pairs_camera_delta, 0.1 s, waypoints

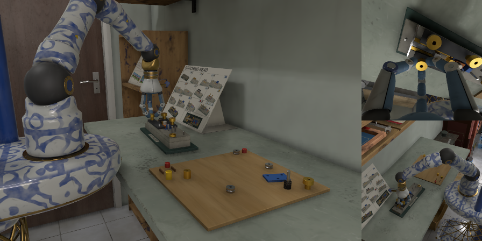R -121 -29 1214, 0 97 25, 28 24 -93, 21, tips 0 -19 147, 16 9 147, -16 9 146. Base. Camera 351, -1 -97 -24

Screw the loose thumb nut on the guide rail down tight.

position x=-1 y=-1 z=-1 rotation rx=-0.1 ry=-9.0 rz=-2.2 grip=+1 thumb thumb_x=+0 thumb_y=+0 thumb_z=+0 index index_x=+1 index_y=+0 index_z=+0 middle middle_x=-1 middle_y=+1 middle_z=+0 | base forward=+0 left=+0 turn_left=+0.0
